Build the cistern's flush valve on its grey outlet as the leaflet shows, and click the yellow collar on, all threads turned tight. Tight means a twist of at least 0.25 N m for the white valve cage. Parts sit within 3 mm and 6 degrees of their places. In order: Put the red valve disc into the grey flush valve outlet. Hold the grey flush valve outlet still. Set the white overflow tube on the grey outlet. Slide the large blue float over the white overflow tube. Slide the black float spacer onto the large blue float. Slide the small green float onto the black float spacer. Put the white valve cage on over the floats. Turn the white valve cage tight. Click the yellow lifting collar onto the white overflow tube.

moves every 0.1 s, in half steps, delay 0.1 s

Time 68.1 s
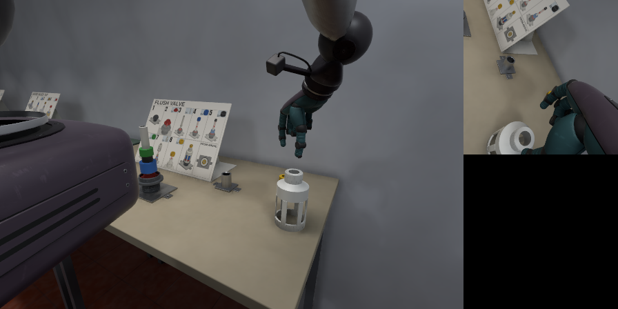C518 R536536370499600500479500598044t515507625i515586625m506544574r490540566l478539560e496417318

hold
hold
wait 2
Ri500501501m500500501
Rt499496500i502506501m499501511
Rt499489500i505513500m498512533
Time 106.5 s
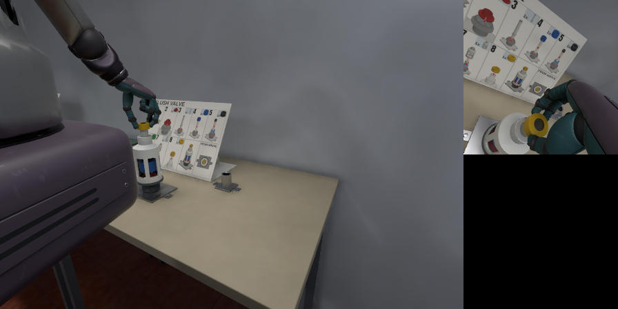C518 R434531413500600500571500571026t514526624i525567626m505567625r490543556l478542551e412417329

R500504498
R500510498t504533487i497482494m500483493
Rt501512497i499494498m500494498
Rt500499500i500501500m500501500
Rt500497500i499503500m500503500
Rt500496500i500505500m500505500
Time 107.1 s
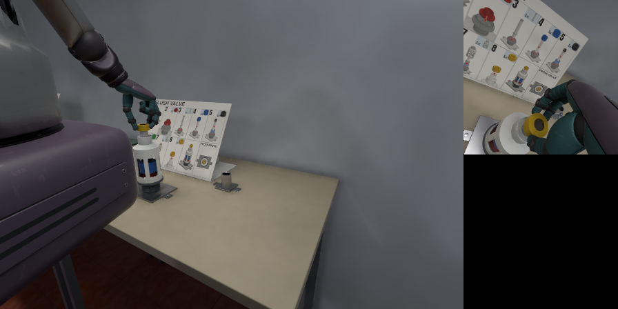C518 R434532414500600500571500571027t514525624i525567625m505567625r490543556l478542551e411417330

R502502498t500491499i499510499m501511500r500498504l500498504
Rt501493500i499507500m501508500r500499503l500499503
Rt501496500m501503500r500498507l501498506
R500500498t501495500i499505500m501504500r500499504l500500503
R500486498t500493500i500507500m501507500r500500504l500500503
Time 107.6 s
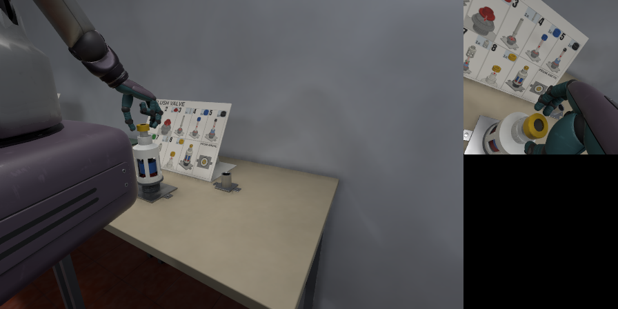C518 R434532414500600500571500571047t515516624i524577625m506578625r490541560l478540555e412417330

R501466496i500506500r500500502l500500502
R502440492r500500502
R503422484r500500502
R506410464r500500502l501500501
R508408442r500499501
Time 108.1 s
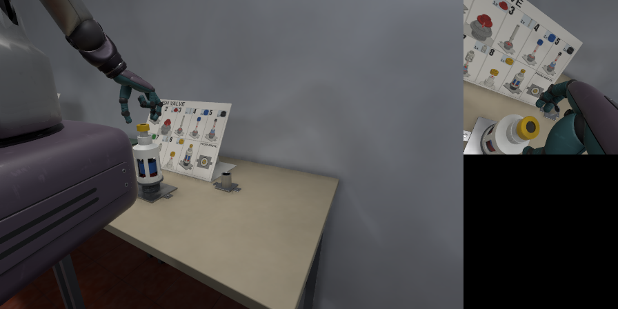C518 R434524413500600500571500571060t515509624i524584625m507585625r490541565l478540558e415413326

R509418428
R510430424l500499501
R510450437
R507464450
R504480470
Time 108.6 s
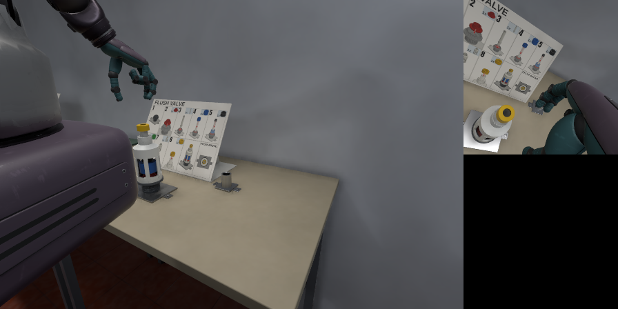C518 R435508401500600500571500571061t515509624i524584625m507585625r490540566l479539560e424403310

hold
hold
hold
hold
hold
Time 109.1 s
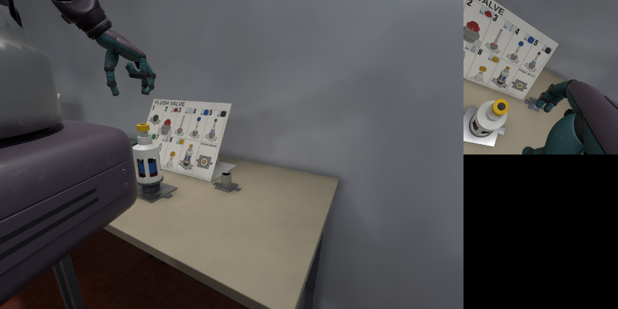C518 R436506397500600500571500571061t515509624i524584625m507585625r490540566l479539560e427401306

hold
hold
hold
hold
hold
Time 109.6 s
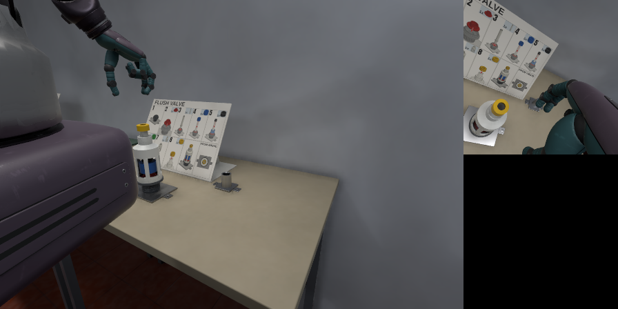C518 R436506397500600500571500571061t515509624i524584625m507585625r490540566l479539560e427401306

done
